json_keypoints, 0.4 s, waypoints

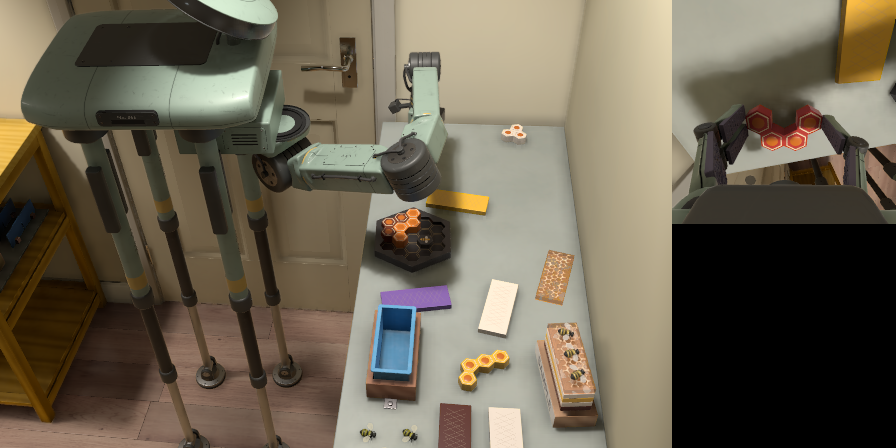R 538 171 53, 0 0 -100, -31 -95 0, 93. Base. Camera 506 -1365 1242, -9 73 -68, 100 7 -6
{"arm": {"points": [537.5, 171.2, 172.9, 555.4, 225.2, 53.1, 520.9, 117.5, 52.8]}, "base": [0.0, 0.0, 0.000]}

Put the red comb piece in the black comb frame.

{"arm": {"points": [531.8, 141.5, 194.4, 568.4, 180.9, 74.3, 495.7, 101.5, 74.4]}, "base": [-0.2, -0.2, 0.000]}
